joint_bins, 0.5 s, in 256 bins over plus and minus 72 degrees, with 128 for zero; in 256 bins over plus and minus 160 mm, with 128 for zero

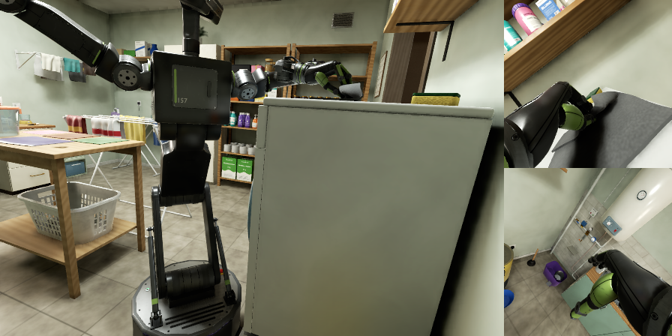R joints 156 60 -87 104 91 -115 55, 334 -329 1435, 23 -7 -97, 91 -33 24, 96, tips 15 -12 123, 21 106 124, 4 106 125, -13 107 122, -28 104 102. L joints 138 72 -132 142 21 -95 99, 460 361 1202, 60 37 -71, -60 -38 -71, 0, tips 16 -37 126, 22 -53 126, 4 -51 126, -13 -48 121, -28 -49 109. Torso joints 470. Camera 1027 -208 1135, -87 43 -24, 43 90 6

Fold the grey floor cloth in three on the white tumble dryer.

128 128 128 128 128 128 128 255 128 128 128 128 128 128 128 128 128 128 128 128 128 128 128 124 135 131 129 121 135 122 0 128 128 128 128 128 128 128 128 128 128 128 128 128 128 128 128
